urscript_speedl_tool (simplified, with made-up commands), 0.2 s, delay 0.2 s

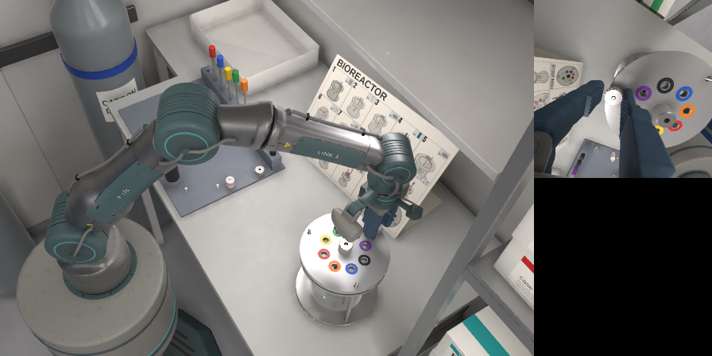R 230 1016 622, 0 100 0, -75 0 -66, 31. Base. Camera 1223, 0 80 60, 100 0 0

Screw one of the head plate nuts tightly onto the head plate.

speedl(in_tool([0.012, -0.005, -0.001, 0.01, 0.02, -0.96]), a=5)
rq_move(167)
set_base([0.000, 0.000, 0.00])
